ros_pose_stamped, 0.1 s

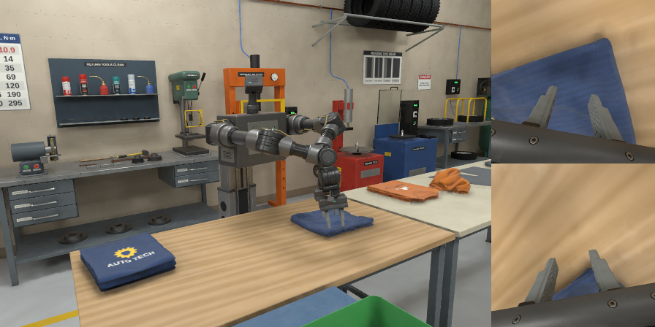R 657 -82 93, 9 11 -99, -67 -73 -14, 46. L 551 16 90, 9 10 -99, -67 -73 -14, 46. Base. Camera 1469 -1215 621, -76 62 -19, 64 77 -3
right_pose: {position: {x: 0.6567, y: -0.0820, z: 0.0929}, orientation: {x: -0.930, y: 0.359, z: -0.024, w: 0.068}}
right_gripper: {position: 0.0456}
left_pose: {position: {x: 0.5514, y: 0.0160, z: 0.0900}, orientation: {x: -0.931, y: 0.359, z: -0.024, w: 0.063}}
left_gripper: {position: 0.0460}
base: {forward: 0.0000, left: 0.0000, turn_left: 0.000}

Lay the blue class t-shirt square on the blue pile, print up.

right_pose: {position: {x: 0.6519, y: -0.0788, z: 0.0926}, orientation: {x: -0.935, y: 0.347, z: -0.023, w: 0.069}}
left_pose: {position: {x: 0.5434, y: 0.0141, z: 0.0898}, orientation: {x: -0.935, y: 0.347, z: -0.023, w: 0.064}}
